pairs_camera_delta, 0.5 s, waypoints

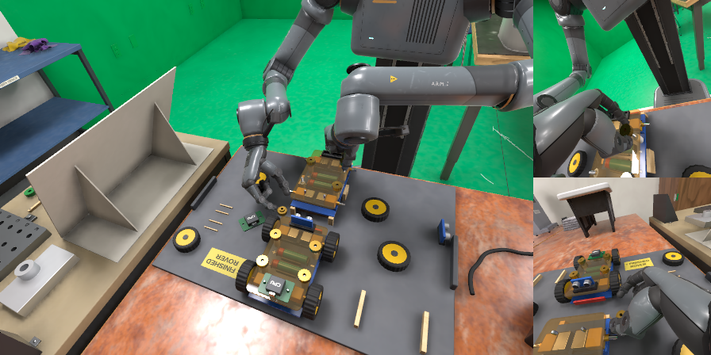R 28 51 717, 66 74 15, -66 66 -36, 23, tips 17 19 124, 26 74 125, 6 44 75, -13 41 67. L 190 -45 724, 12 68 72, 9 72 -69, 9, tips 16 -27 123, 25 -61 125, 6 -45 63, -14 -42 56. Camera 595, -12 -71 -69

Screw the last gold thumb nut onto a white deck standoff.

R: position x=+5 y=+28 z=+27 rotation rx=-0.1 ry=-0.7 rz=-0.7 grip=+1 thumb thumb_x=+0 thumb_y=+0 thumb_z=+0 index index_x=+0 index_y=+0 index_z=+0 middle middle_x=+0 middle_y=+0 middle_z=+0 ring ring_x=+0 ring_y=+0 ring_z=+0 | L: position x=+0 y=+0 z=+0 grip=-9 thumb thumb_x=+3 thumb_y=-13 thumb_z=-3 index index_x=-1 index_y=+13 index_z=-4 middle middle_x=+0 middle_y=+0 middle_z=+0 ring ring_x=+0 ring_y=+1 ring_z=+0
